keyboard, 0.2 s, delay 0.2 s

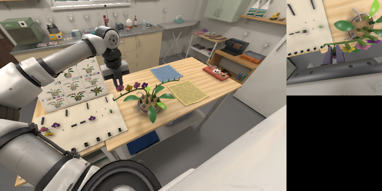R -120 347 400, 2 100 0, 90 -2 44, 12. Base. Camera 605, 0 72 70, 100 0 0

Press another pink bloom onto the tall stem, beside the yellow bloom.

> a1 f5 x12
